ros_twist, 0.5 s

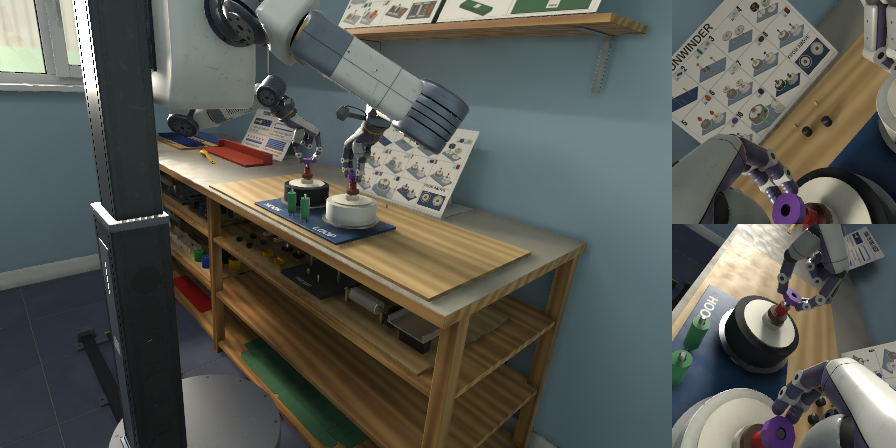R 432 -97 957, 0 -1 -100, 27 96 -1, 37, tips 15 21 124, 24 73 125, 6 73 125, -10 40 63, -21 39 57. L 428 113 963, 3 1 -100, -97 25 -2, 22, tips 16 -29 124, 24 -66 125, 6 -67 125, -10 -43 56, -22 -42 51. Base. Camera -333 -915 1208, 62 71 -33, 77 -64 5

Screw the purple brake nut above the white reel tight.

right_twist: {linear: {x: 0.003, y: 0.000, z: 0.001}, angular: {x: 0.00, y: -0.01, z: 1.98}}
right_gripper: {position: 0.032}
right_thumb: {thumb_x: 0.000, thumb_y: 0.006, thumb_z: 0.000}
right_index: {index_x: 0.000, index_y: -0.006, index_z: 0.000}
right_middle: {middle_x: 0.002, middle_y: -0.008, middle_z: 0.000}
right_ring: {ring_x: 0.002, ring_y: 0.000, ring_z: 0.002}
right_little: {little_x: 0.000, little_y: 0.000, little_z: 0.004}
left_twist: {linear: {x: 0.000, y: 0.000, z: 0.000}, angular: {x: 0.00, y: 0.00, z: 0.00}}
left_gripper: {position: 0.008}
left_thumb: {thumb_x: 0.000, thumb_y: 0.000, thumb_z: 0.000}
left_index: {index_x: 0.000, index_y: 0.000, index_z: 0.000}
left_middle: {middle_x: 0.000, middle_y: 0.000, middle_z: 0.000}
left_ring: {ring_x: 0.000, ring_y: 0.000, ring_z: 0.000}
left_little: {little_x: 0.000, little_y: 0.000, little_z: 0.000}
cmd_vel: {linear: {x: 0.000, y: 0.000}, angular: {z: 0.000}}
